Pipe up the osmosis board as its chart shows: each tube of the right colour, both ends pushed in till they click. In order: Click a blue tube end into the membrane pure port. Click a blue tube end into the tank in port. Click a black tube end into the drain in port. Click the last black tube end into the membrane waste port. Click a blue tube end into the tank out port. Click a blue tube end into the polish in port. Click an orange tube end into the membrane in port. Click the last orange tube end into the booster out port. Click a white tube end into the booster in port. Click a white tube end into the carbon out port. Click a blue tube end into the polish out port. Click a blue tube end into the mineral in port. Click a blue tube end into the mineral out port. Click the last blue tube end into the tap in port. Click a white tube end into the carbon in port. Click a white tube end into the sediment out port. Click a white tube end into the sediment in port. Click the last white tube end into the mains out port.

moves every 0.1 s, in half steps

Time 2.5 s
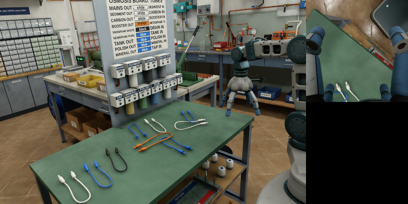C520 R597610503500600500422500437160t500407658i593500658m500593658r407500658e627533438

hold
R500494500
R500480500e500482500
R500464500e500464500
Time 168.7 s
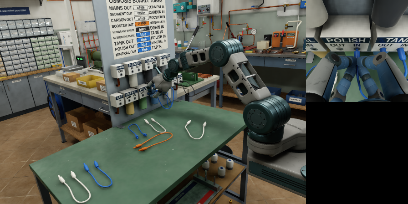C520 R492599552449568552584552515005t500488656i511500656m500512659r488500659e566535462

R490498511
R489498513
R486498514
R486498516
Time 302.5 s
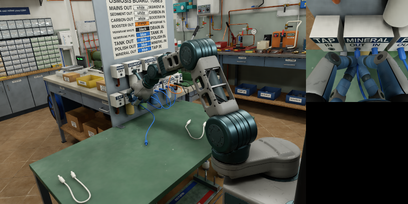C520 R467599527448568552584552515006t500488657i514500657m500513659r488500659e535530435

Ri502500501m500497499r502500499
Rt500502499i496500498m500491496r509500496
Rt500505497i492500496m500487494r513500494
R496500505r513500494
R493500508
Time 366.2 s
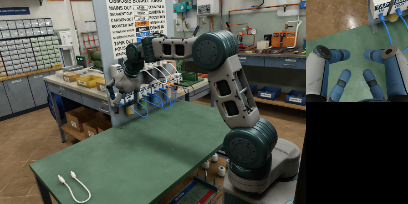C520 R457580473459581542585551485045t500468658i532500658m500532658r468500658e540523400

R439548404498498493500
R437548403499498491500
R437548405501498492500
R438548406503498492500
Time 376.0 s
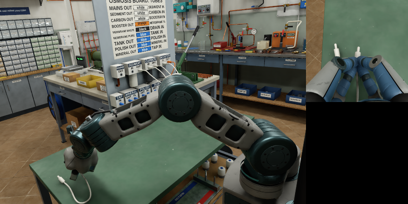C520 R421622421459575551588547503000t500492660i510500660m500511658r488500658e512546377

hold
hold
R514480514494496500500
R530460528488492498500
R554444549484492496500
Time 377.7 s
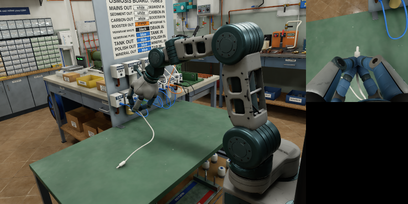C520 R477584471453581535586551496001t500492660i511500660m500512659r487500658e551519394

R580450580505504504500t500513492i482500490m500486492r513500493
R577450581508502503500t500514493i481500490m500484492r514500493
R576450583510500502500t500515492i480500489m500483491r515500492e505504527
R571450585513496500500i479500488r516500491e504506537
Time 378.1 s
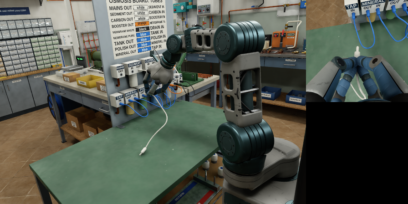C520 R493573488452578540585553499000t500492660i511500660m500511659r488500658e553519397

R566448588516492497500
R551446595519486494500
R526448599520480492500
R481458595515482495500
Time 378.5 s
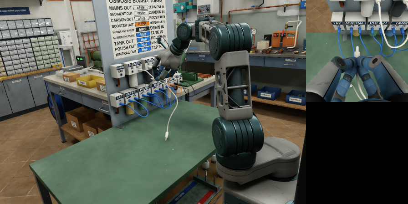C520 R501562508451574545586548515000t500492660i511500660m500511658r488500658e552520410

R440472591507490498500
R418480585
R418482581
R429484568501500503500
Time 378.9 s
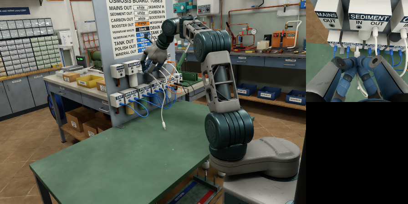C520 R486558526450575544586547518000t500492660i511500660m500511658r488500658e545525433

R445488552e474524573
R466492528e485518537
Re494508511
hold
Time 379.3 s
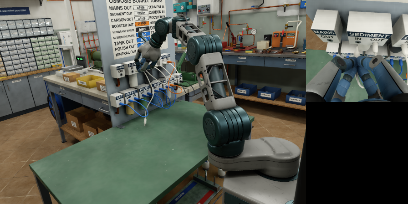C520 R480556531450574544586547519000t500492660i511500660m500511658r488500658e542528443

hold
hold
hold
hold
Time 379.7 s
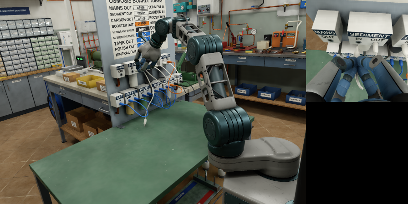C520 R480556531449574545586548519000t500492660i511500660m500511658r488500658e542528443

hold
R499500502
R496504505501502503500
R492506510503504503500
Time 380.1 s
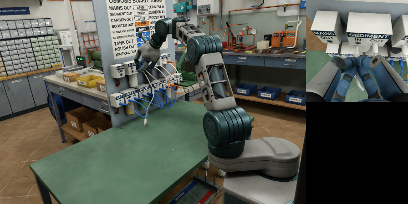C520 R480557532449573545585549518000t500492660i511500660m500511658r488500658e542528443

R490508509503506503500
R489508507
R494508506
R494508506502502501500
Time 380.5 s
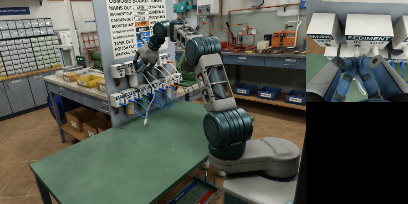C520 R478558534449572547585549517000t500492660i511500660m500511658r488500658e540529442

R494508504
R495508502
R498504506
R496500505
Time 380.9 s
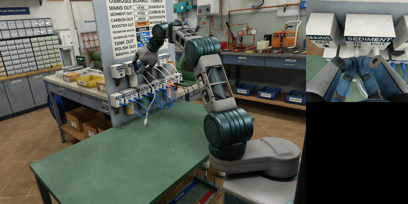C520 R477560535449572548585549517000t500492660i511500660m500511659r488500658e540530442

R497498503
hold
hold
hold
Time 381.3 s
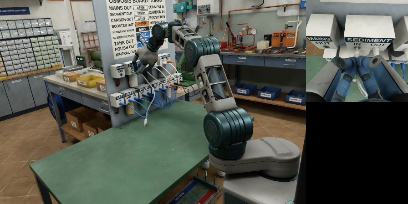C520 R476559535449572548585549517000t500492660i511500660m500511659r488500658e539530443

hold
hold
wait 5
R497500503
R495498507
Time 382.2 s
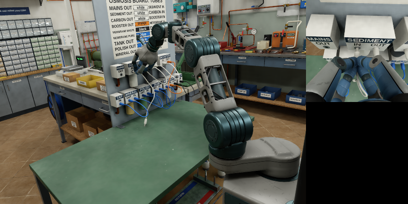C520 R476559535449572548585549517000t500492660i511500660m500511659r488500658e539530443

R493498508
R491498507i480500489r515500492
R494500506t500508494i487500491m500489493r510500494
Rt500494499i499500495m500500497r500500497
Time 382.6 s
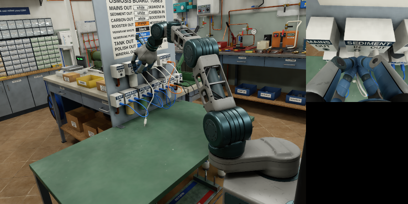C520 R475559536450572548586549516001t500492659i511500660m500512658r488500658e539531444

Rt500488500i508500498m500507499r494500500
Rt500490498i508500498m500508499r493500500
Rt500493499m500507500r493500501
Rm500504500r496500500
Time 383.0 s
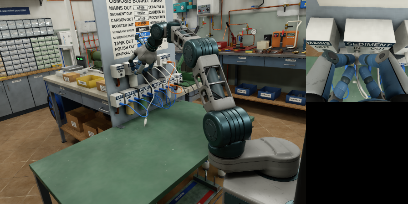C520 R475559536449572548585549517019t500481658i518500657m500520657r480500657e539531445

R500500500m500501500r499500500
hold
R499510497502502505500m500499500
R502516494505506508500t500505500i496500500m500495500r505500500
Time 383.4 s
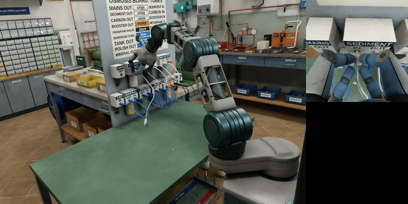C520 R475561536448570549584551516020t500481658i519500657m500520657r480500657e539531443

R504512495506506506500
R503504497t500506500m500495500r505500500
Rt500506500i496500500m500495500r505500500
Rt500501500i496500500m500495500r505500500
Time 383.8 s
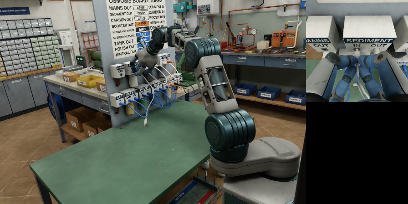C520 R475561535448568552584552516009t500487658i515500657m500515658r486500657e539530439

Ri501500500m500495500r505500500
Rm500494500r505500500
Rm500493499r506500500
Rm500498498r507500499
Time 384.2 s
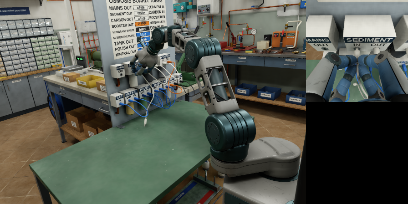C520 R476561535448568552584552516008t500486658i516500657m500513660r488500659e539530439

Rt500503499i498500499m500494497r505500497
Rt500506497i493500497m500488494r510500494
Rt500507497i492500497m500487494r511500494
hold
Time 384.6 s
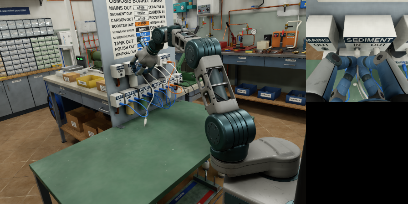C520 R475561535448568552584552516005t500489657i512500656m500513659r489500659e539530439

hold
R499500504
R495500507
R492498510
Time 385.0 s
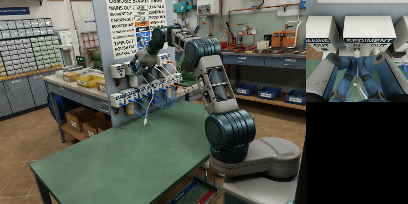C520 R475561536448568552584552516004t500489657i511500655m500512659r489500659e539530440

R490498511
R487500512
R487500512
R486500514
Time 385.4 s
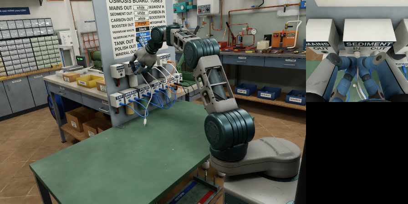C520 R474560537448568552584552515004t500490657i511500655m500512659r489500659e538531441

R487500512
R487502512
R489502513
hold
hold
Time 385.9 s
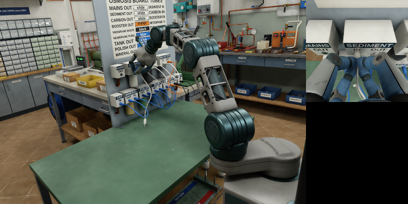C520 R474560537448568552584552515003t500490656i510500655m500513659r489500659e538531442

R495502507t500501499i500500499m500491495r508500495
R500502500t500492501i509500502m500502498r496500498
R506498494t500484501i518500502m500515499r484500499
R516492486t500480501i520500502m500519499r480500499
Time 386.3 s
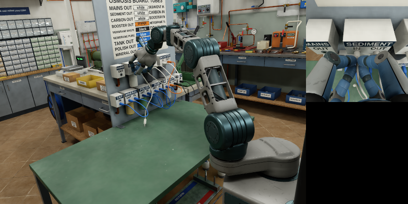C520 R474560537448568552584552515014t500483657i517500656m500516658r485500657e539530441

R526476475m500518500r482500500
R534468465t500497500i503500501m500505500r495500500e518490468
R541480457t500490500i510500500m500511500r489500500e523488455
R546502449500502500500t500479500i521500500m500520500r479500500
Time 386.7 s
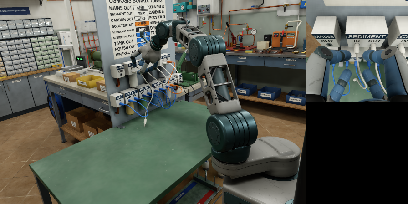C520 R481556530448567552584552516043t500469658i531500658m500531658r469500658e543528433

R553532442498504499500t500476500i524500500m500523500r476500500
R555558437494504498500r483500500
R552576438492504497500
R548588443493504495500
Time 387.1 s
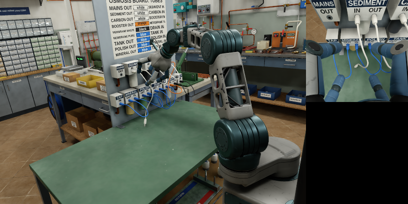C520 R492566517449569552584553512088t500446658i553500658m500553658r447500658e549524417

R542596447494502494500
R538598452494500494500m500501500
R533600461496498494500
R524600468496498494500
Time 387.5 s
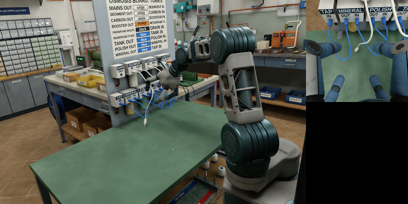C520 R500587507452572550586550511089t500445658i554500658m500554658r446500658e554523409

R511590481498496493500
R501572492500494494500
R500542500
R499514502498500499500
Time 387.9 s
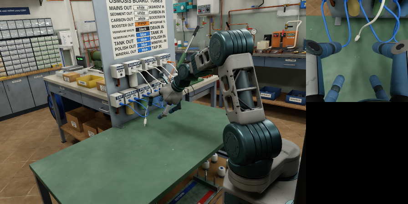C520 R502602504453574548587547513089t500445658i554500658m500554658r446500658e553524412

hold
hold
R503500497506488494500t500506500i494500500m500494500r506500500e506506496
R506502494514474486500t500512500i488500500m500488500r512500500
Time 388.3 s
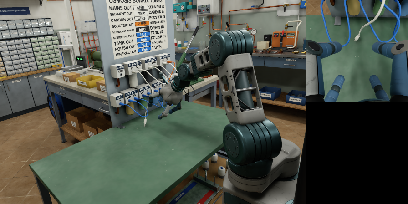C520 R502602504453574547588546516088t500446658i554500658m500553658r446500658e554525412

R510504495520462480500t500512500i488500500m500488500r512500500
R508506501523456477500t500512500i488500500m500488500r513500500
R507508505526452475500t500513500i488500500m500488500r513500500
R504508506528448476500t500502499i496500499m500496499r504500499
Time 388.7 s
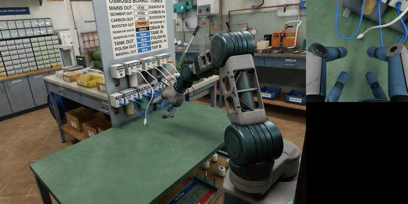C520 R504603504451575545584526549057t500462658i539500658m500539658r462500658e555526413

R502512507530446475500t500506498i491500497m500491497r509500497
R501512509530448475500t500502499i498500499m500498499r502500499
R498512510530448477500t500506500i493500499m500493499r507500499e495502526
R500512513530448477500t500507499i491500498m500491498r510500498e494502528
